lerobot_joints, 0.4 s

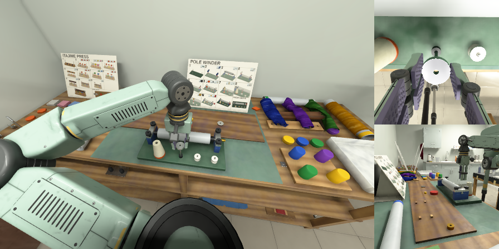R joints -78 104 67 134 65 96 126, 537 40 121, 0 0 -100, -11 -99 0, 33. Torso joints 618. Base. Head 2 45. Camera 237 3 530, 71 2 -71, 3 -100 0
{"j1.pos": -77.8, "j2.pos": 103.6, "j3.pos": 67.5, "j4.pos": 133.8, "j5.pos": 64.7, "j6.pos": 96.2, "j7.pos": 126.2, "grip.pos": 27, "t1.pos": 617.6, "forward.pos": 0.0, "left.pos": 0.0, "turn_left.pos": 0.0, "pan.pos": 1.8, "tilt.pos": 45.0}

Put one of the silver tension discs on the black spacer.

{"j1.pos": -78.0, "j2.pos": 101.5, "j3.pos": 72.4, "j4.pos": 136.3, "j5.pos": 69.6, "j6.pos": 93.5, "j7.pos": 125.6, "grip.pos": 0, "t1.pos": 618.3, "forward.pos": 0.0, "left.pos": 0.1, "turn_left.pos": 0.0, "pan.pos": 1.8, "tilt.pos": 45.0}
